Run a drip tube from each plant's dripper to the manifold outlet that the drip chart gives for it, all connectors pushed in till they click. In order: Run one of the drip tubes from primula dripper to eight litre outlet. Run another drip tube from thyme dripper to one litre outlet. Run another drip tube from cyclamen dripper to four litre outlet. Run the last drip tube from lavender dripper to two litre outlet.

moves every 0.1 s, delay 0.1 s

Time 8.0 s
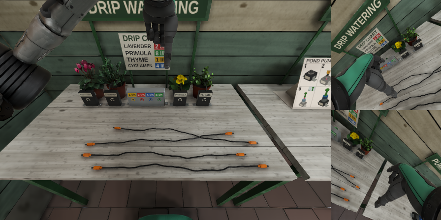C544 R612526324501600501498499600073t515488623i516605624m506546586r489543590l478546594e626532236 L497534341500600499502499400071t515512623i515396624m506456574r490460567l478461560e426528301 E500540

Rm501497492l501493466
Rm500499495r500500495l500500489
Rr500500498l501500498
Rr500500498l500500498 L499501501
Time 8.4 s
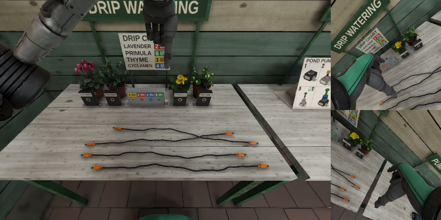C544 R612526324501600501498499600072t515488623i515605624m506544575r490540569l479538562e626532236 L497534341500600499502499400071t515512623i515396624m506456574r490460566l478461560e426528301 E500540

Rr500500498l500501497 L495505503
Rr500500498l500500498 L489512508500499500500e492512499
L481521514500497501500e488520498
Rr500501499 L473530519500496502500e483527496
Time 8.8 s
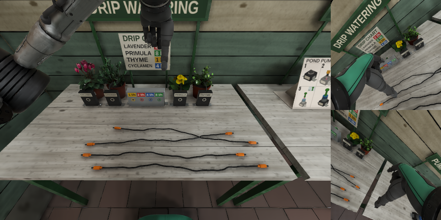C544 R612526324501600501498499600072t515488623i515605624m506544574r490540567l479539560e626532236 L493538344500600499504499400071t515512623i515396624m506456574r490460566l478461560e423532300 E500540

L464540521501495503500e478534493
L456549521501495505500e475540489
L449556518500494507500e471543483
L443562514500494509500e469543477
